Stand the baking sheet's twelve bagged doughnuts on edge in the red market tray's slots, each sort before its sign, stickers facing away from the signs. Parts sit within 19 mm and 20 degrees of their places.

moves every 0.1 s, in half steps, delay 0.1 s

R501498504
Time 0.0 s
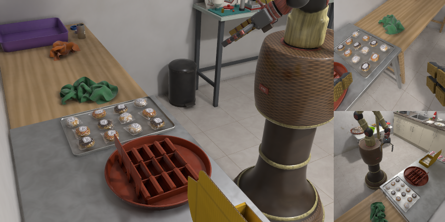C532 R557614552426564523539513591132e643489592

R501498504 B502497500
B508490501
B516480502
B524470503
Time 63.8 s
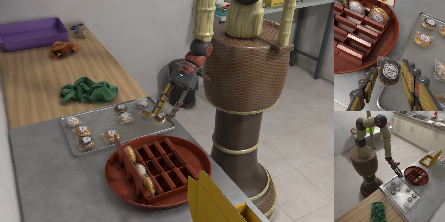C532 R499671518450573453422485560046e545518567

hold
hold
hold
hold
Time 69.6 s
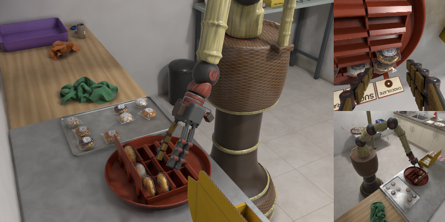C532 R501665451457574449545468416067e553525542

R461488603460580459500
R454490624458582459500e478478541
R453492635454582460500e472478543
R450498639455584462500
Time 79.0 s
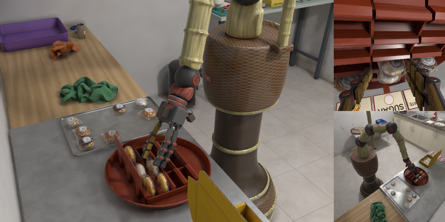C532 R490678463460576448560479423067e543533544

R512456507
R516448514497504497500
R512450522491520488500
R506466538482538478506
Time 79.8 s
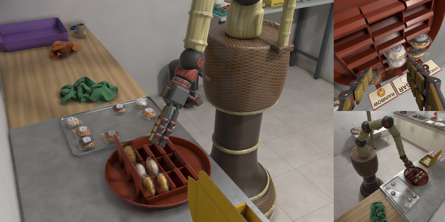C532 R492666476457575449519453414070e546521554

R494504642455584454500
R492506643453584455500
R492512643453582455500
R490514641453582455500
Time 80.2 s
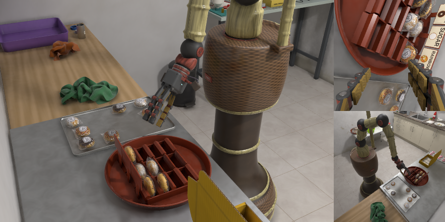C532 R491667504453574452453433443073e544517566

R492516641451584457500
R493516636451584457500
R495516621450582459500
R494516603451580461500
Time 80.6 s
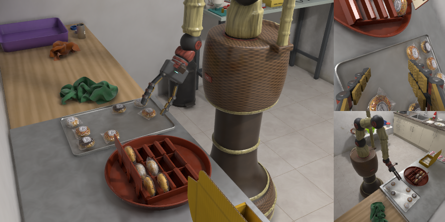C532 R489671533449574455416445506073e538517577

R496516578456572466500
R496512555461560471500
R498510532475540482500
R500506516487522491500
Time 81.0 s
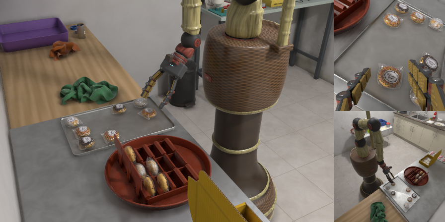C532 R488674550446573458424478561073e533520584

R500502506
hold
R501496502500500500500
hold
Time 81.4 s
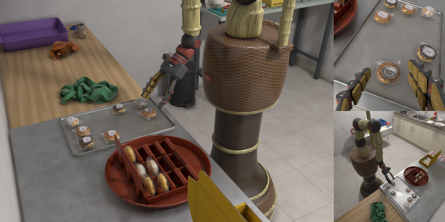C532 R488676552445573459429485569073e532521584

hold
R495514497
R488530493
R487542491
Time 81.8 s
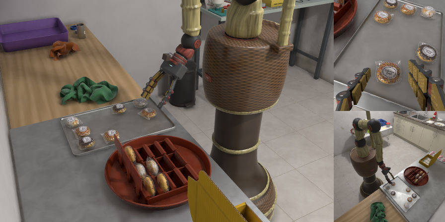C532 R487676551445573459430485569073e531522584

R490542492500500500496
R496532499
R501518502
Re465514476
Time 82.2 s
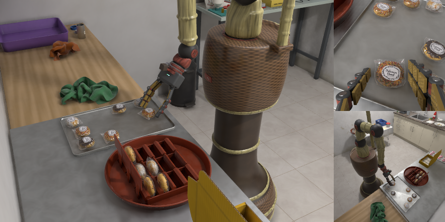C532 R485685549445573460429485569073e527530580

Re467508478
R499498502
R499498502500500500476
R501496502
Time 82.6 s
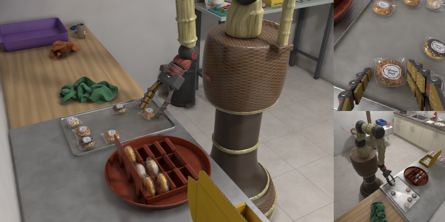C532 R485687549445573460429485569069e523531578

Re493506489
hold
hold
hold
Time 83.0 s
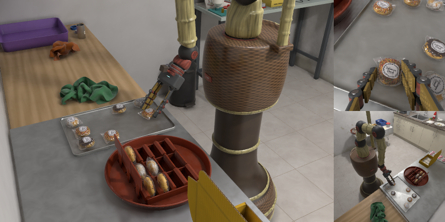C532 R485686549445573460429485569046e523531577

R501494504
R501482502
R502468499
R506452490500498500500
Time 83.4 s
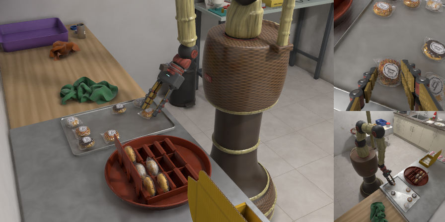C532 R485685549445573460429485569046e523530578

R510442477500494500500
R514442457498490501500
R517454446498488501500
R516470452500488500500
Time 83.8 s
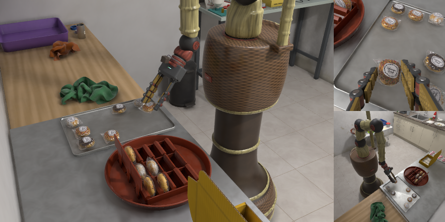C532 R487674543447573457426485566046e530520579

R511480464500492500500
R508490483
hold
hold
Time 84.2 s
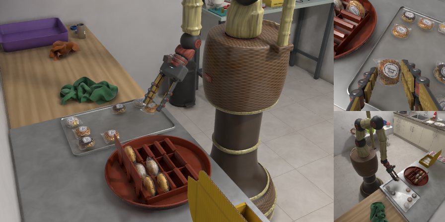C532 R489671536449573455423485562046e535517577

R501496504500498500500
hold
hold
R501498502
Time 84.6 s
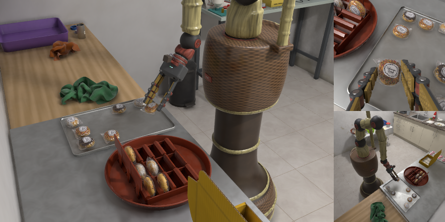C532 R489671536449573454423485562046e535517577

hold
hold
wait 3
R499496498503492505500
R500494492512480513500
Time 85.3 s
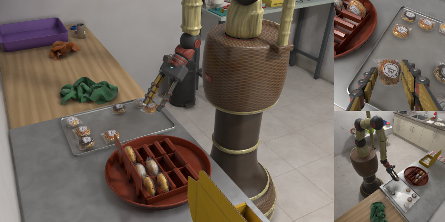C532 R489671536449573454423485562046e535517577

R497494474528458526500
R494492454541436539500
R490488430550422549500
R490486416553416552500
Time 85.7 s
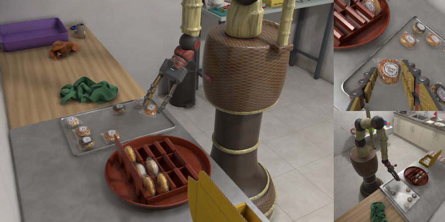C532 R488671530450572453414462533046e536517575

R490486407556414554500
R488486406554414554500
R489484404554414554500
R487484404552414557500
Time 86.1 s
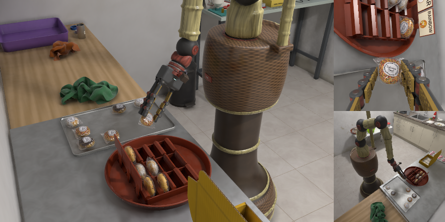C532 R486669511451572451437432463046e539518568

R488484406552414557500
R492486413552416557500
R491486426550416557500
R495492441545420554500
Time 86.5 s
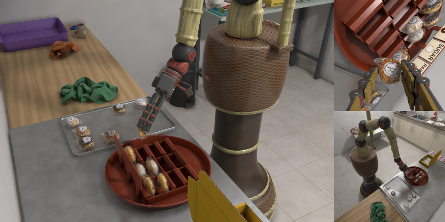C532 R483666491453572449502443418046e541520561

R496502462536436544500
R498512478527454532500
R500522492515474519500
R499524498
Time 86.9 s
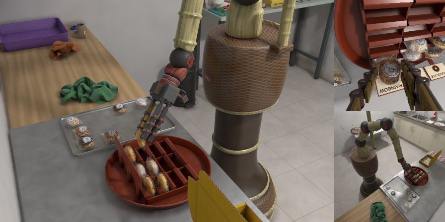C532 R482668481454571447558478421046e540524555

R501522502
R501516502498500501500
R501508504
R501504504
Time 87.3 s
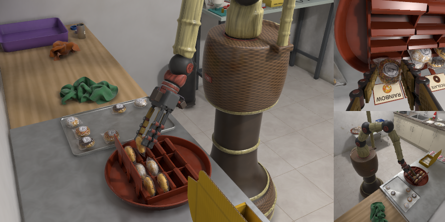C532 R482673480454571447559480422046e538528554

R501508504501498498500
R503516503
R503518503503498495500
R505512503502498493521
